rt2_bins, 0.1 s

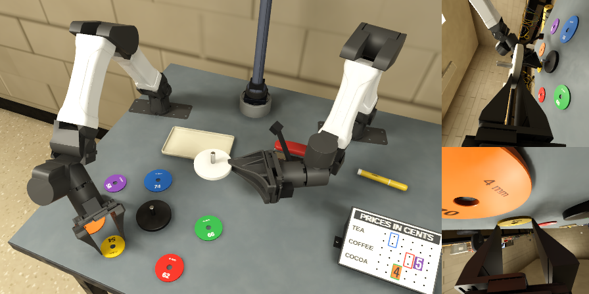R 542 -257 13, 47 57 -67, -77 64 0, 53. L 370 -12 143, 29 -96 1, 0 -1 -100, 12. Camera 854 60 711, -68 -14 -72, -19 98 -1

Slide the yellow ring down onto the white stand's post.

0 123 131 135 128 132 128 86 128 128 128 128 128 128 249
